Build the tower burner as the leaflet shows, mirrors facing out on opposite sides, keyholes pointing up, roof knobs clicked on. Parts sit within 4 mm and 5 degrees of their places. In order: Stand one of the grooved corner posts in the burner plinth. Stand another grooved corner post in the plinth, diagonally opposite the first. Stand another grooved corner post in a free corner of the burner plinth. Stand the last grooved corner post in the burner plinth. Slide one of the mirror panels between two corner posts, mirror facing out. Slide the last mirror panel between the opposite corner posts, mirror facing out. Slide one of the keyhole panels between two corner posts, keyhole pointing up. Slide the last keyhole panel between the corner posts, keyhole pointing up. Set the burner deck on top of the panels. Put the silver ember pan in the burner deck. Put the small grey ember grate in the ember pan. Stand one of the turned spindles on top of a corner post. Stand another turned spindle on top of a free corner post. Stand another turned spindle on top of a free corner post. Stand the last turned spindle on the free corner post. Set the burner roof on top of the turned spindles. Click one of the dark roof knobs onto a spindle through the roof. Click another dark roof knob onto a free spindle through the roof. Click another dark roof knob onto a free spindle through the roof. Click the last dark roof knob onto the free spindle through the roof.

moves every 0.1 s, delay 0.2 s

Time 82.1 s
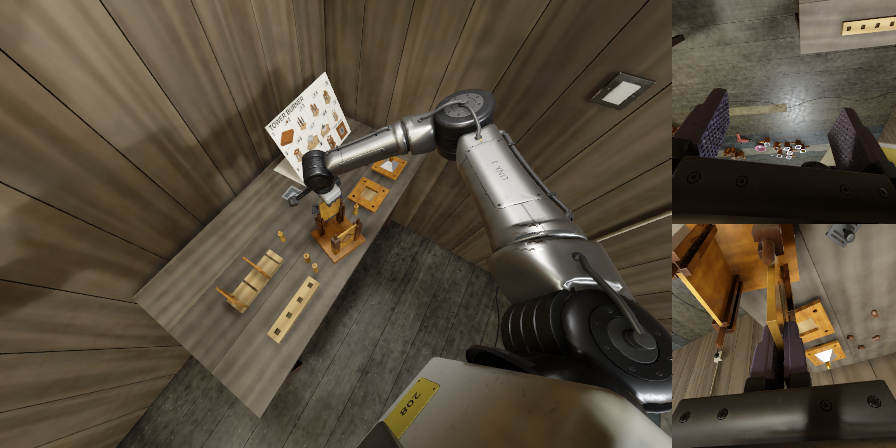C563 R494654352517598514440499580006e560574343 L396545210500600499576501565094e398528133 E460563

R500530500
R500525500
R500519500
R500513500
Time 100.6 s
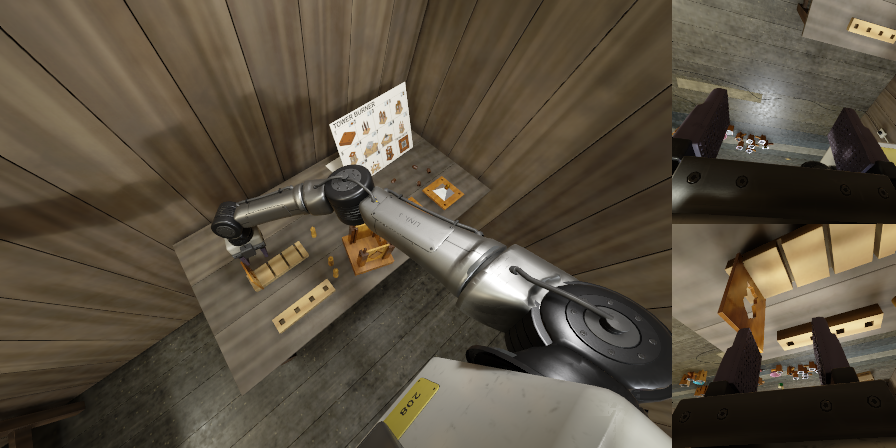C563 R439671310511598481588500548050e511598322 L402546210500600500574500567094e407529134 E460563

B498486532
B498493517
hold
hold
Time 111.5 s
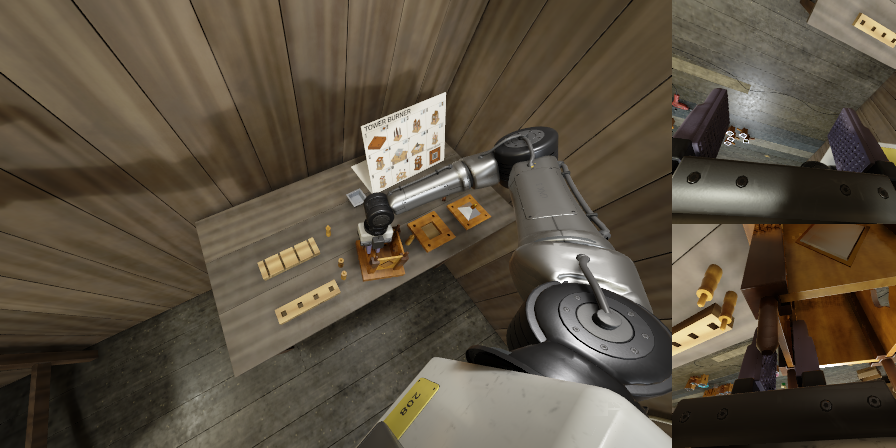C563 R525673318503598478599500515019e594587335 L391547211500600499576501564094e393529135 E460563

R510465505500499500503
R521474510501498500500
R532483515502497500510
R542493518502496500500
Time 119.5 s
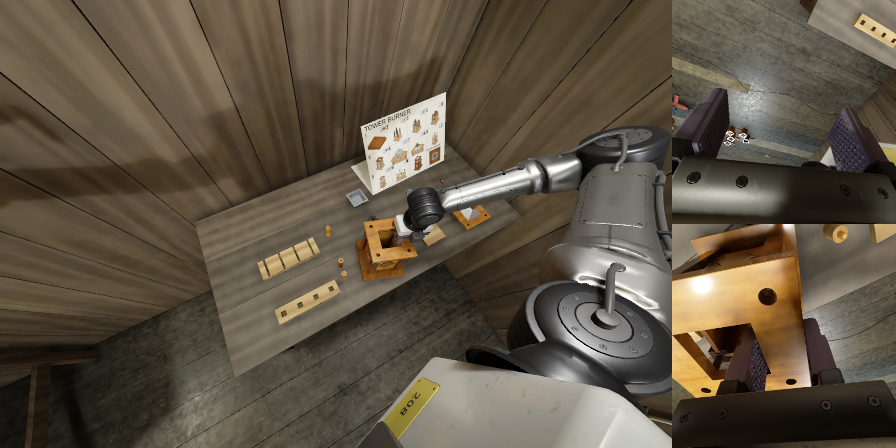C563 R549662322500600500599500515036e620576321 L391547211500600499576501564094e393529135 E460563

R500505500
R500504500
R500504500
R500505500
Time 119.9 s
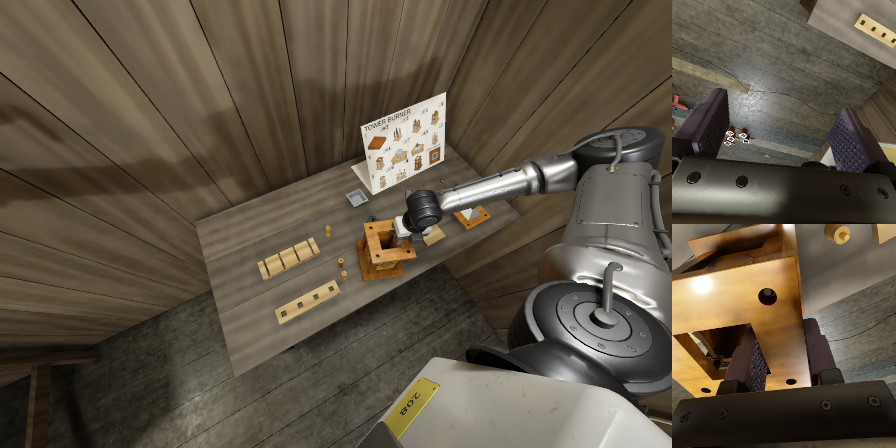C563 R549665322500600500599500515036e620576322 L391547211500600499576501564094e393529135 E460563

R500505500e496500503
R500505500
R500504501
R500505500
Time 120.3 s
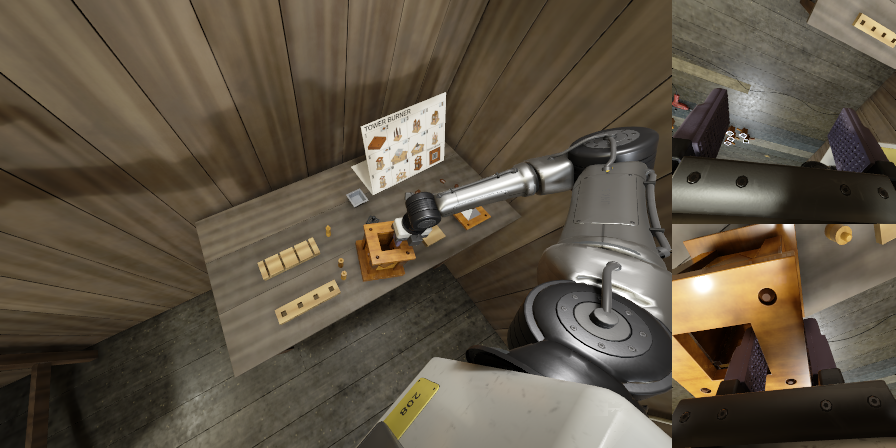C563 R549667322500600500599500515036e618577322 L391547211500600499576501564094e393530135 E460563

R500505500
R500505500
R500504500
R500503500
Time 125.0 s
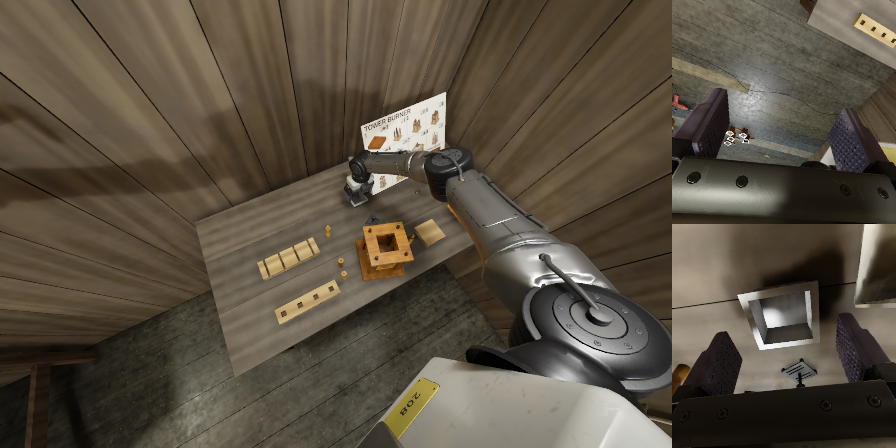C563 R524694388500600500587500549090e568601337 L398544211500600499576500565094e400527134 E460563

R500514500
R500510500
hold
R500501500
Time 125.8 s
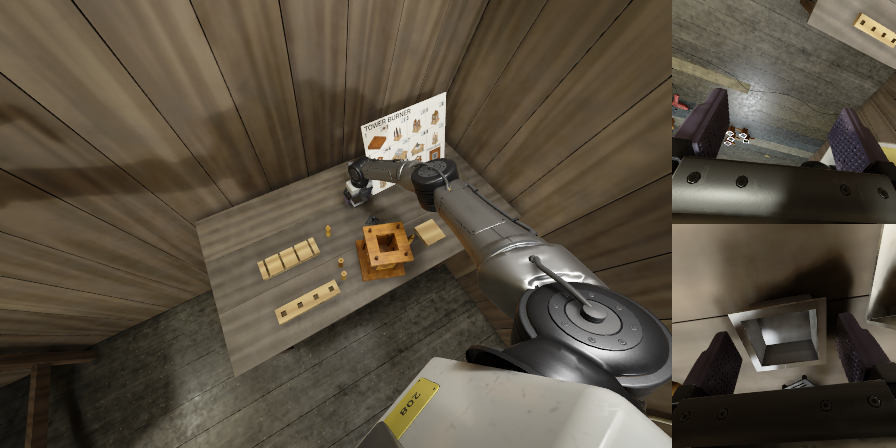C563 R524701388500600500588500548090e562607334 L398544211500600499576501565094e400527134 E460563

hold
R500500500500500500460
R500500500500500500460
R500500500500500500490
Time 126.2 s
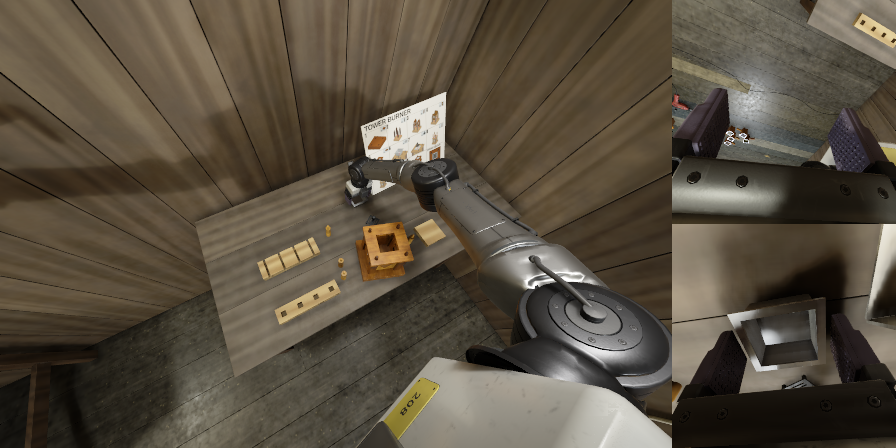C563 R524701388500600500588500548075e562607334 L398544211500600499576501565094e400527134 E460563

R500500500500500500490
R500500500500500500490
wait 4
R499493499e503491504
R499485498
R498470496500501500500
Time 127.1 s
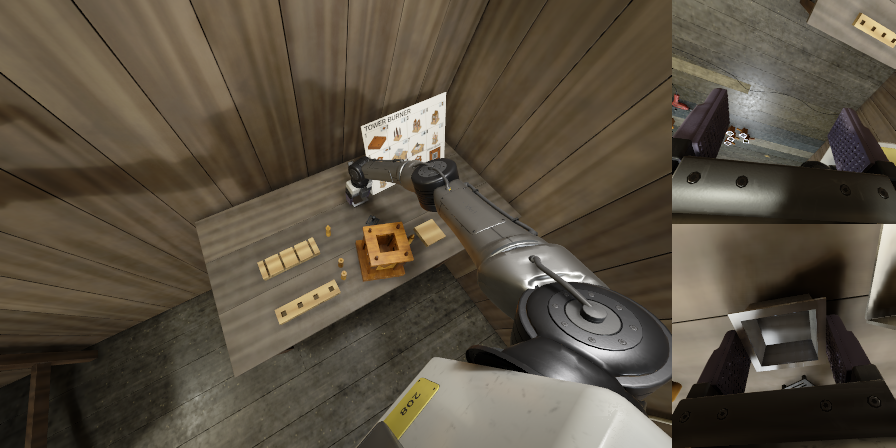C563 R524701388500600500588500548071e562607334 L398544211500600499576501565094e400527134 E460563

R498459490500502500500
R500452485500504500500
R503451481499506500500
R508453475499506500500e537466504
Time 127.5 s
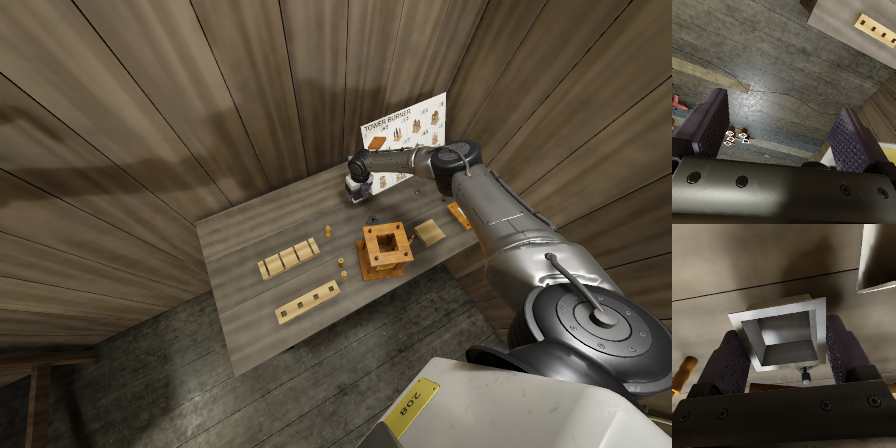C563 R517690385500600501589499546071e565599338 L391547211500600499576500564094e393530134 E460563

R513457470499506500500
R519465464499507500500
R523471460499507500500
R523474458499506500500
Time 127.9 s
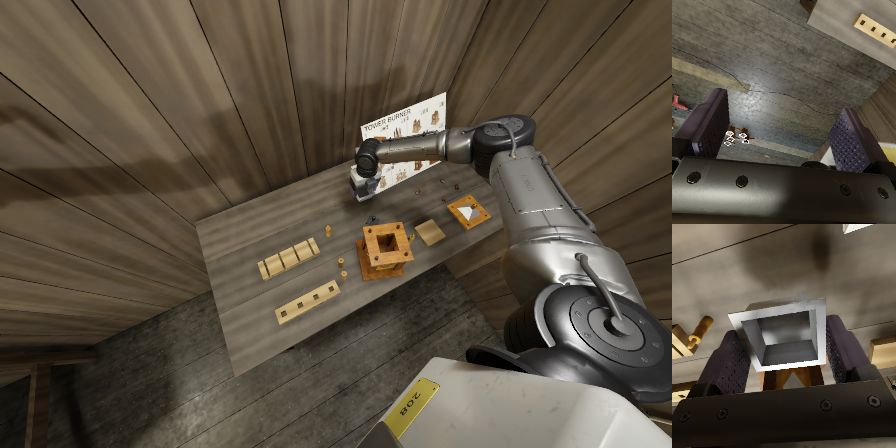C563 R522670374500600501593500538071e581585340 L391547211500600500576500564094e393529134 E460563

R522475457500506500500
R519475456500507500500
R515475454499507500500
R510474454499506500500
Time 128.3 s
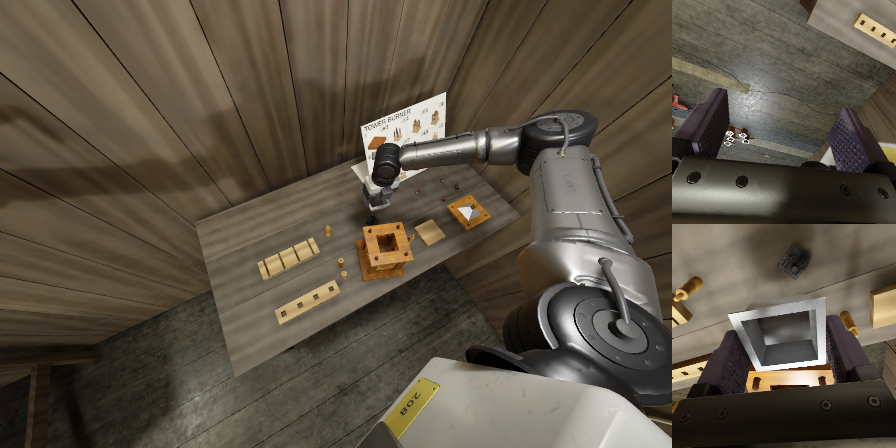C563 R531659355500600501596500529071e600578334 L391547211500600500576500564094e393529134 E460563

R506476454500506500500
R505485456500506500500e511493493
R504497460499505499500
R503512467499504500500
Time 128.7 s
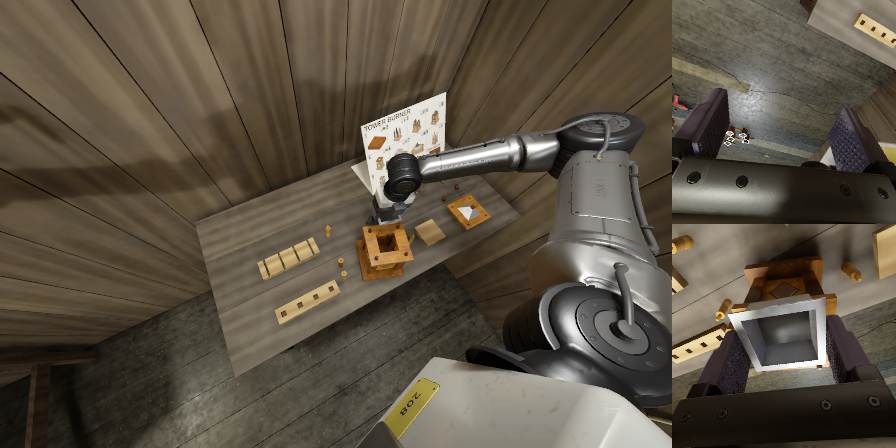C563 R535649336500600501598500520071e611574328 L391547211500600499576500564094e393529135 E460563

R503524473
R503524482500501500500
R502518491
R500509497
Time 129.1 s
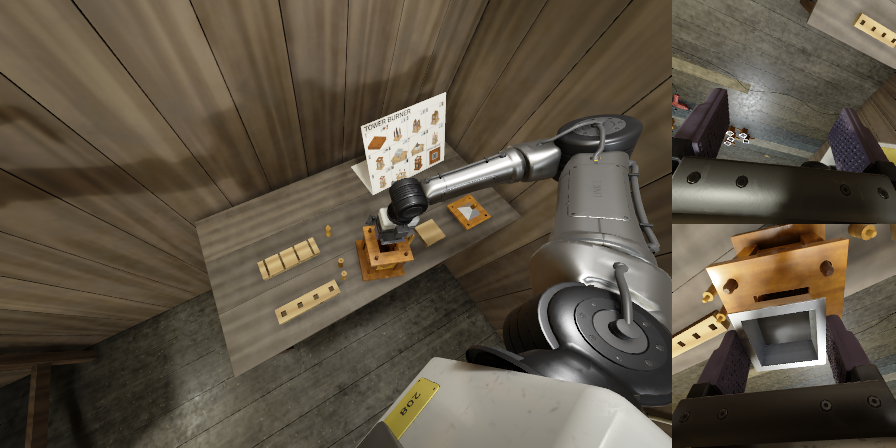C563 R537655322500600500599500515071e611575328 L391547211500600499576501564094e393529135 E460563

hold
R500500500
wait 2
R500504500
R500508500
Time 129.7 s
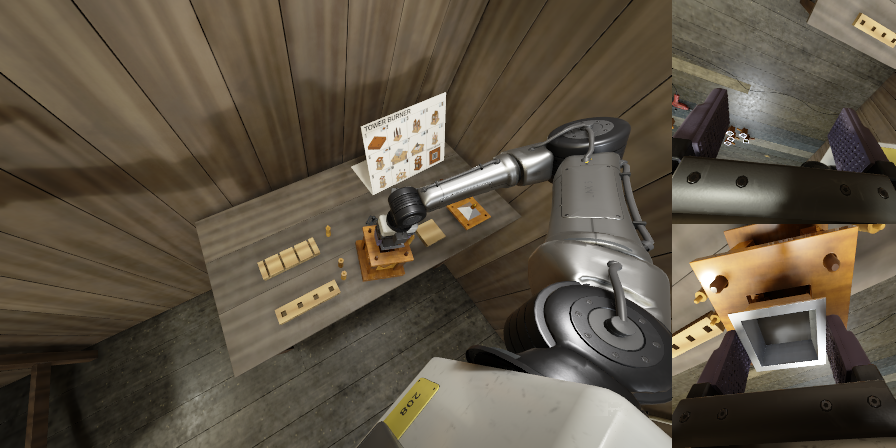C563 R537659321500600500599500515071e610577328 L391547211500600499576501564094e393529135 E460563

R500513500
R500516501
R500514500
R499510500
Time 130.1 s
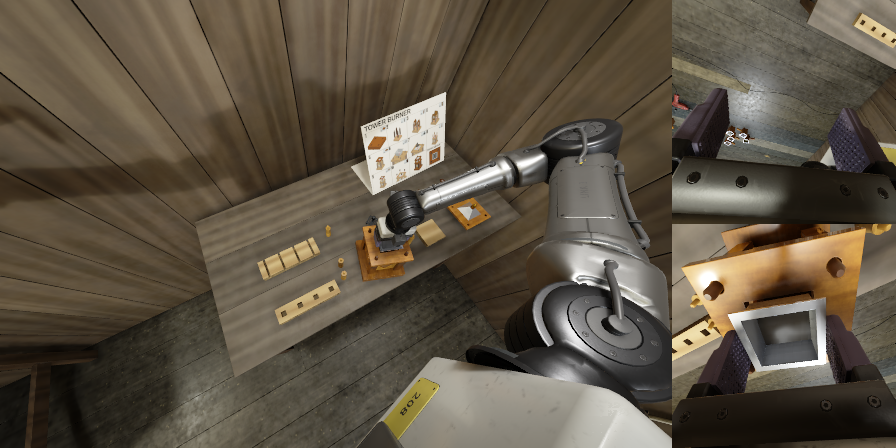C563 R537663321500600500599500515071e609578329 L391547211500600499576501564094e393529135 E460563

R500507500501500500500
R500505500
hold
hold
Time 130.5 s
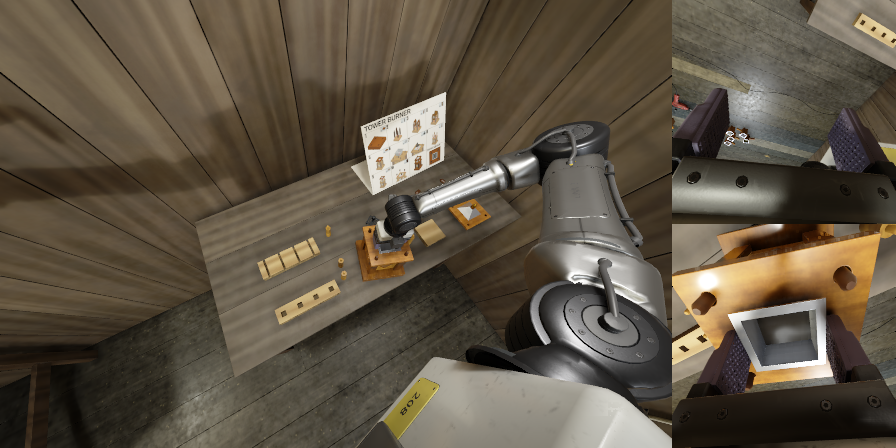C563 R537667321500600501599500515071e607581330 L391547211500600499576501564094e393529135 E460563

hold
R500500500500500500514
hold
hold
hold
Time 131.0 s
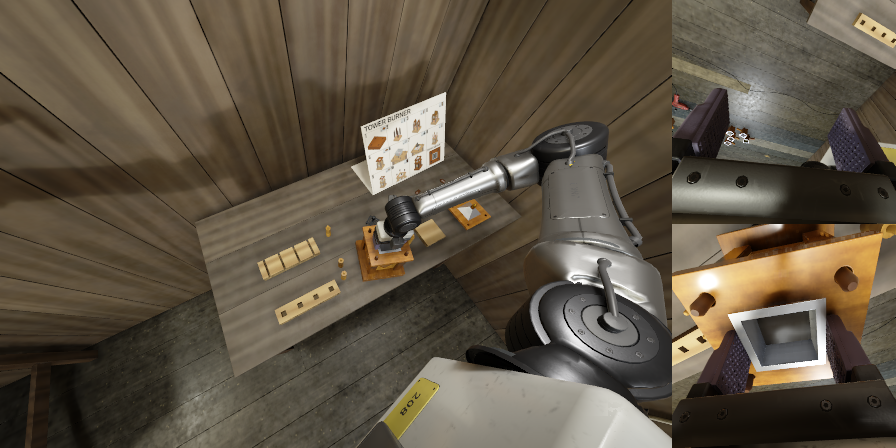C563 R537668321500600501599500515071e607581330 L391547211500600499576501564094e393529135 E460563

hold
hold
hold
hold
R500493500
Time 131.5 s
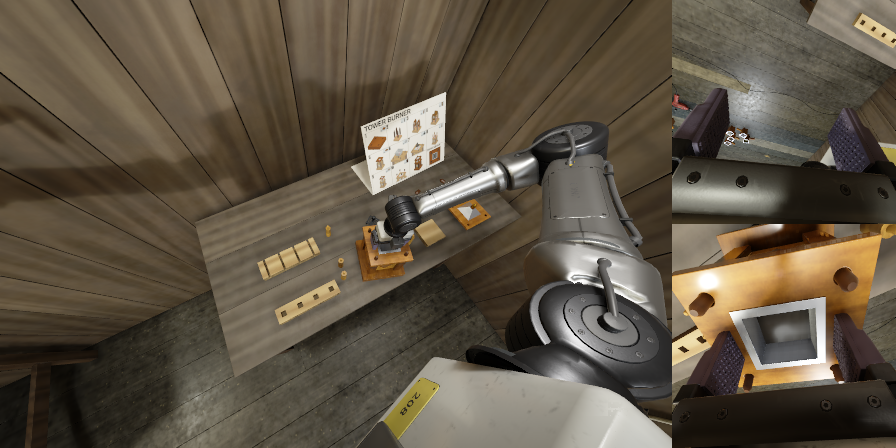C563 R537667321500600501599500515085e607581330 L391547211500600499576501564094e393529135 E460563

R500485501
R500475503500501500500
R500469507500503500494
R499473515500505500500
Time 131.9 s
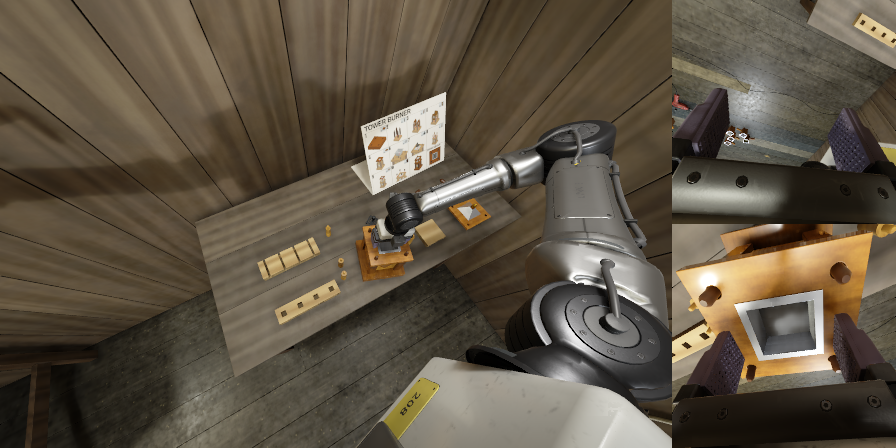C563 R537663321500600501599500515085e608580329 L391547211500600499576501564094e393529135 E460563

R499483525500508500484
R497496536499512500500
R496507544499514500483
R496517547500516500500e486502509
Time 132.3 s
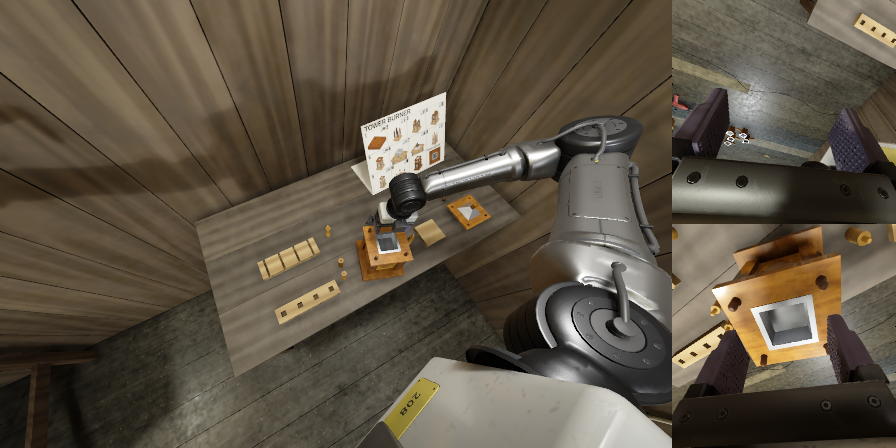C563 R536653329500600501600500505070e612576328 L391547211500600499576500564094e393529135 E460563

R496524546501517500490e481504511
R497531542500517500500
R498538536500516500500
R498544528500516500500
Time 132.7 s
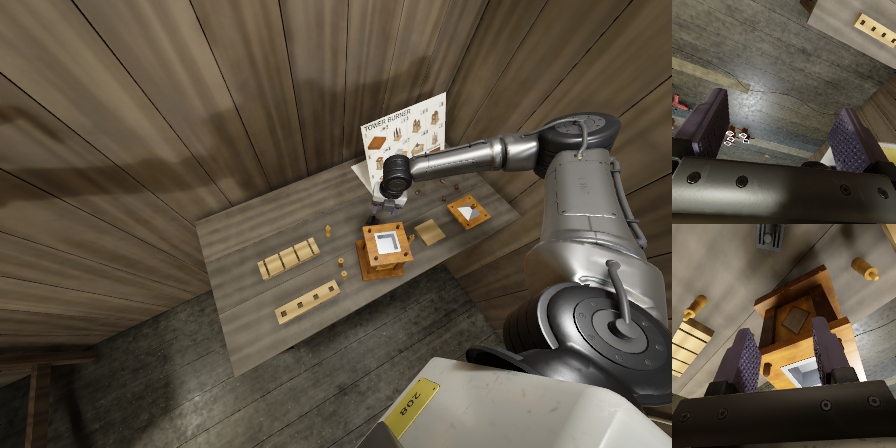C563 R535661349500600500598500481050e606577331 L391547211500600499576501564094e393529135 E460563

R499548520500516500500
R499548513501514500500
R500545508501511500500
R500534503500507500500e484516502
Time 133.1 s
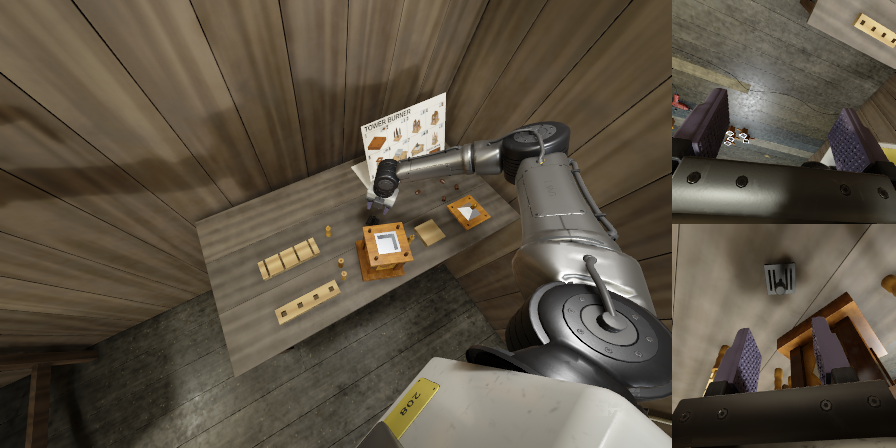C563 R534681360500600499591500458050e596585335 L391547211500600499576501564094e393530134 E460563

R500522501e488509502
R500509500
R500503500501500500500
hold
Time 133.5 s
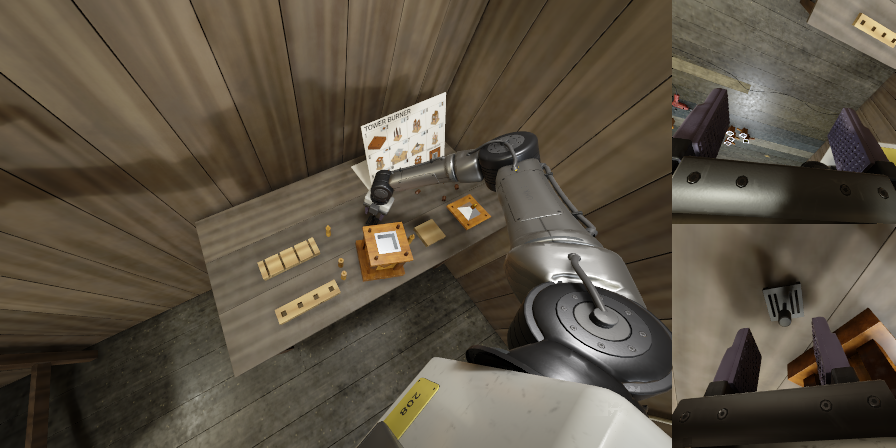C563 R534693362500600499587499450050e589592336 L391547211500600499576501564094e393529135 E460563

hold
R500504499500500500490
R501510500500501500482
R501517500
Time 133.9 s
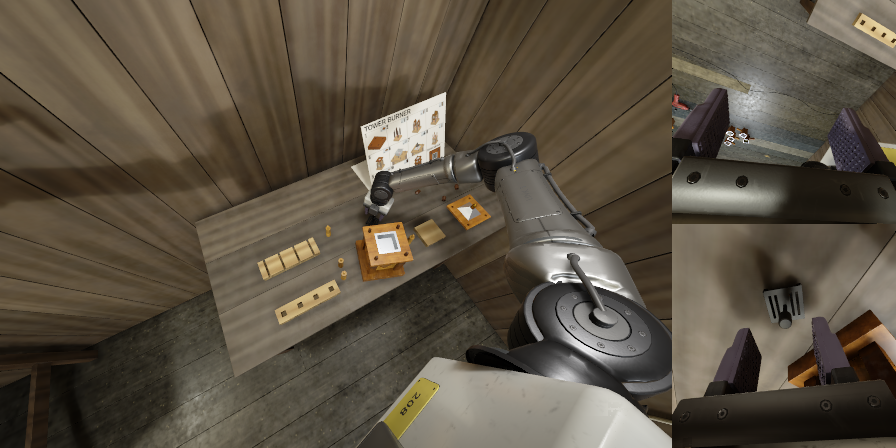C563 R534694362500600500587500450050e588592336 L391547211500600499576501564094e393529135 E460563

R501521500
R500517500
R500512500
hold
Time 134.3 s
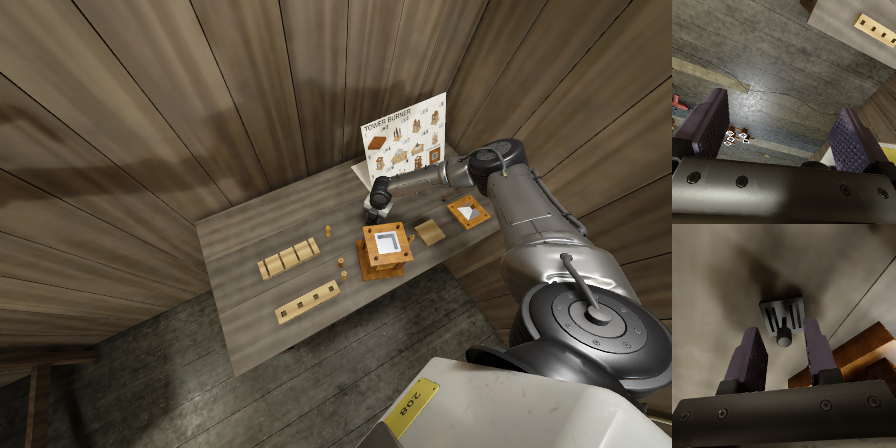C563 R534701362500600500586500450032e586596335 L391547211500600499576501564094e393529135 E460563

R500502500
hold
R500500500500500500468
hold
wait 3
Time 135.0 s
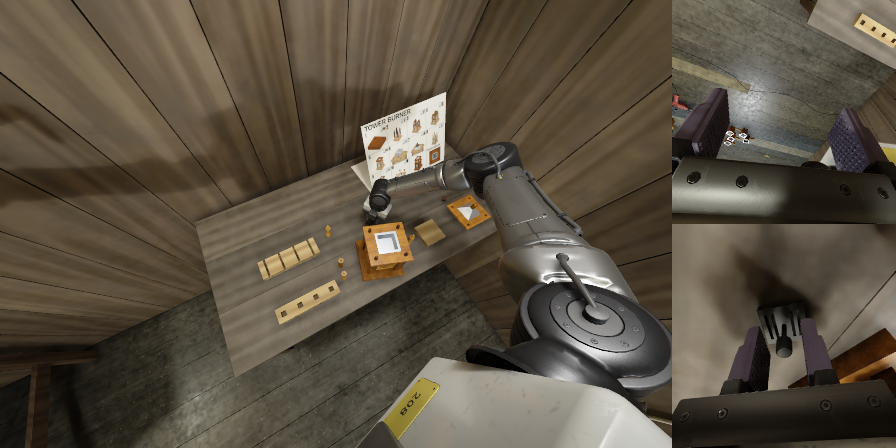C563 R534703362500600500586500450032e584598335 L391547211500600499576501564094e393529135 E460563

hold
hold
hold
hold
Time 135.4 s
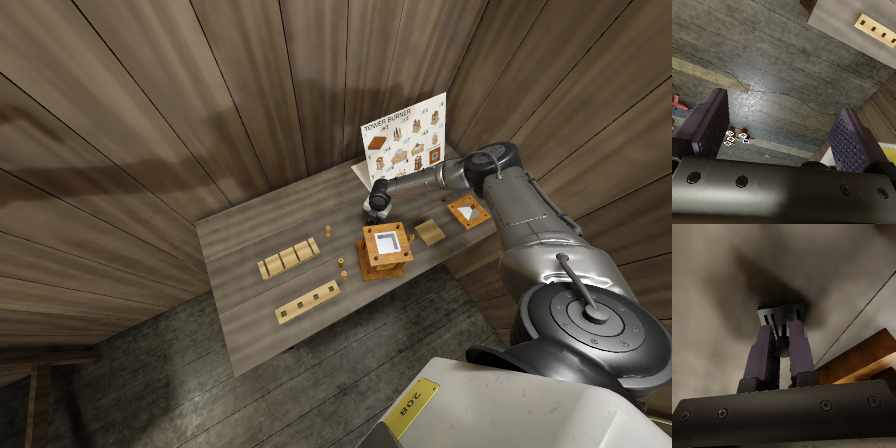C563 R534703362500600500586500450012e584598335 L391547211500600499576501564094e393529135 E460563

hold
R501494500
R501486500
R503474500500498500500
R504463499500495500500
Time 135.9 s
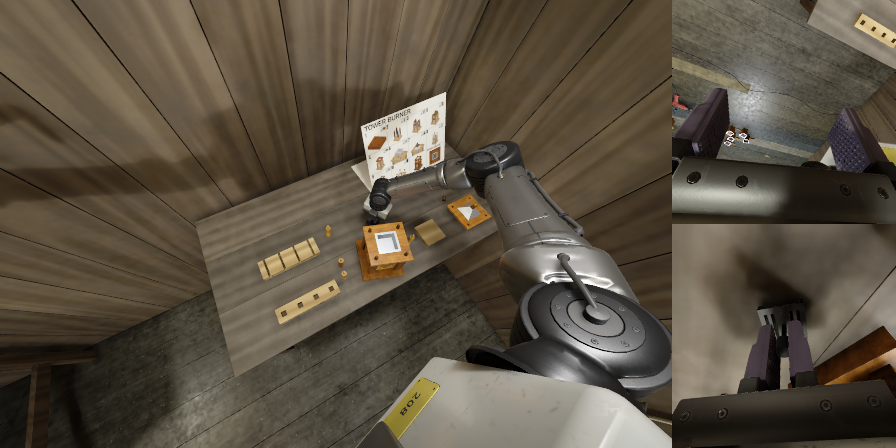C563 R534701362500600500586500450012e585598335 L391547211500600499576501564094e393529135 E460563

R504455499500491500500
R504452499499488500500e521472499
R502451499499487500500
R501451498500487500500
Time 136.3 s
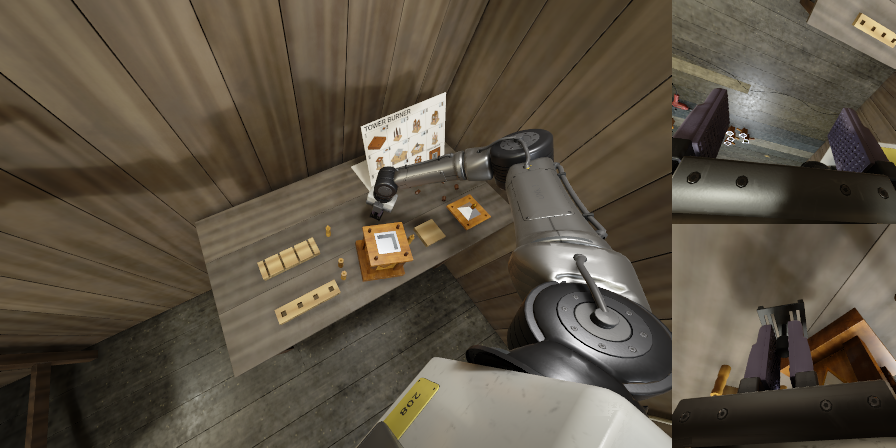C563 R536685361500600501591500458012e593589335 L391547211500600499576500564094e393529135 E460563

R499453494500487500500
R498458490499488500500
R498465481499488500500
R499473470500488499500
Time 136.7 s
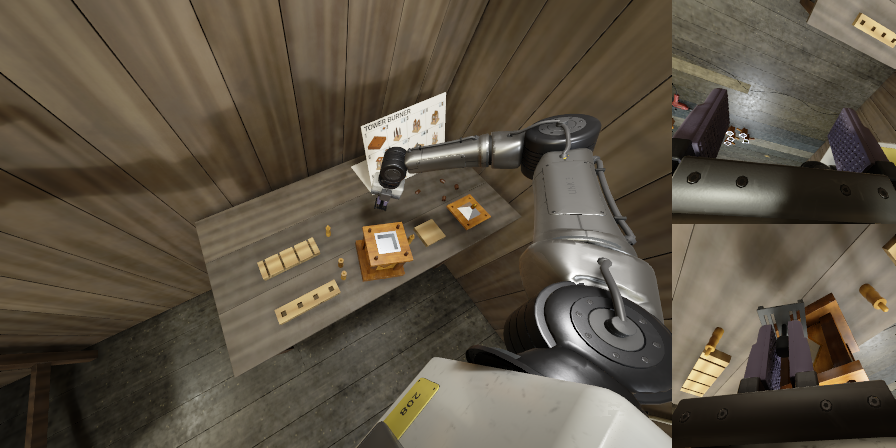C563 R536666360500600500597500474012e602579333 L391547211500600499576500564094e393529135 E460563

R500482460500488499500
R500488454500487500500
R501494451499487500500
R503499451499487500500
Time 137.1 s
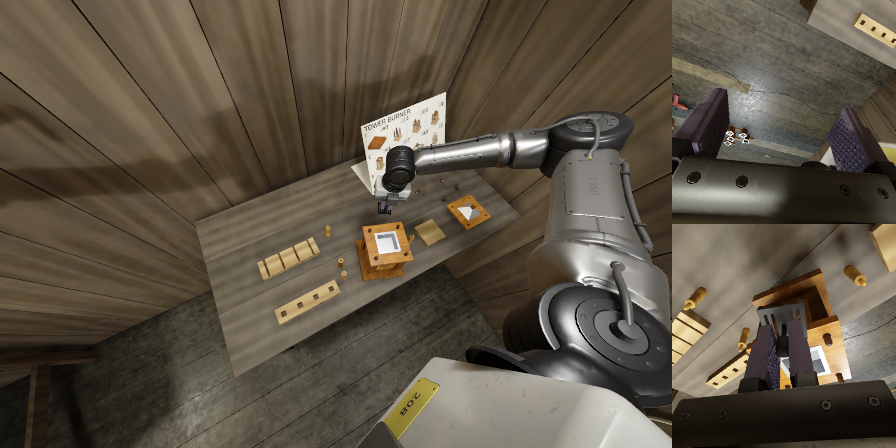C563 R536653346500600500600500495012e608575330 L391547211500600499576500564094e393529135 E460563

R502504455500489500500e503501498
R502509462500493500500e498501501
R501511476e496503502
R501511488499499500500
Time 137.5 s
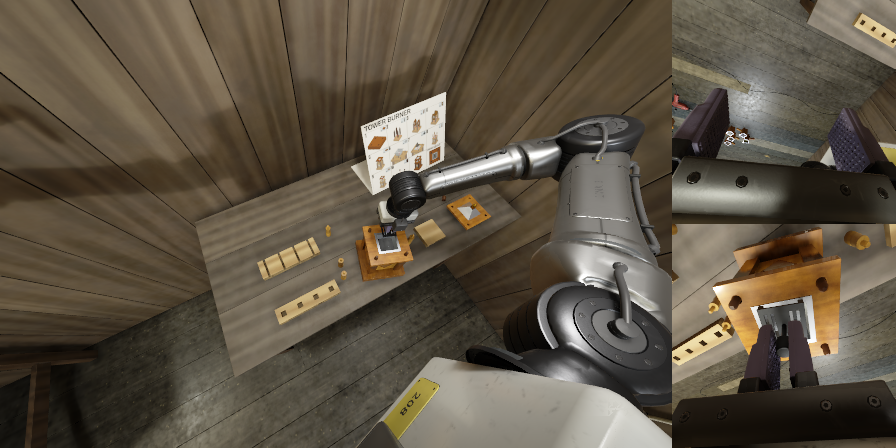C563 R537653325500600501599500512012e612575328 L391547211500600499576500564094e393529135 E460563

R501507496
hold
hold
hold
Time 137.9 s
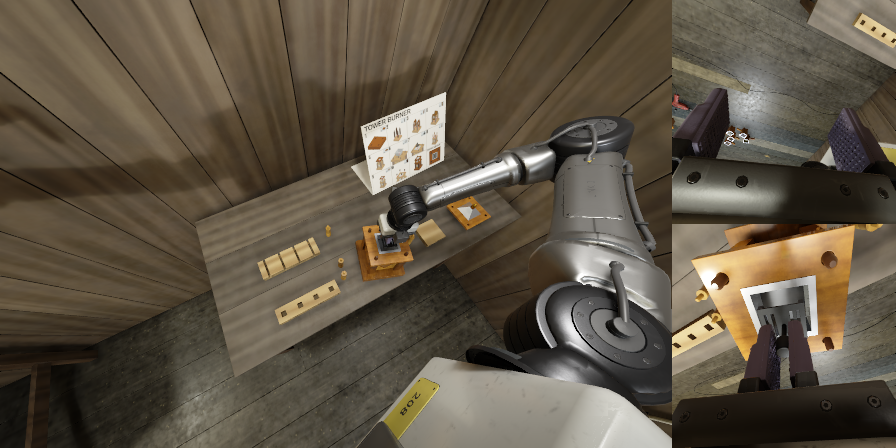C563 R537657321500600500599500514012e611577328 L391547211500600499576501564094e393529135 E460563

R500504500
R499509500
R499513500
R500516500
R501515500
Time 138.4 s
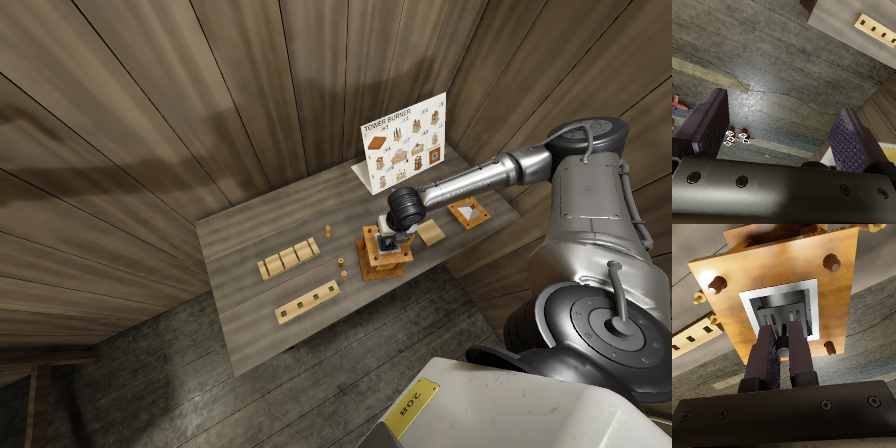C563 R537660321500600500599500514012e610577329 L391547211500600499576501564094e393529135 E460563

R500511500
R500507500
R500504500
hold
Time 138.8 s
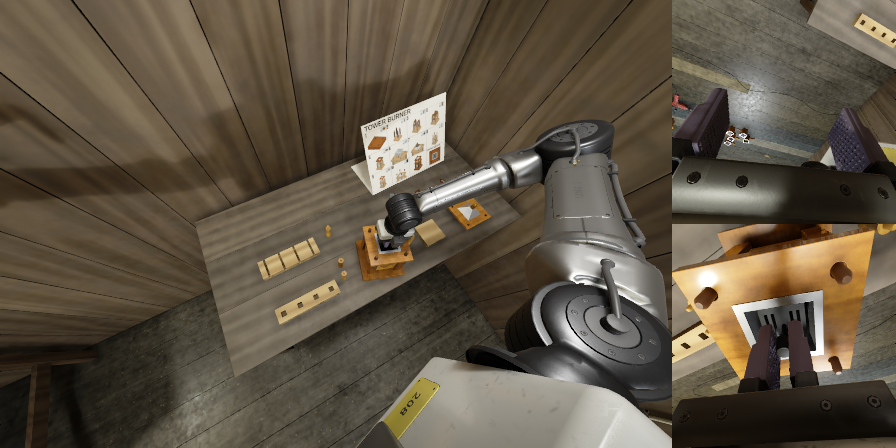C563 R537666321500600500599500514012e608580330 L391547211500600499576501564094e393529135 E460563

hold
hold
R500500500500500500514
hold
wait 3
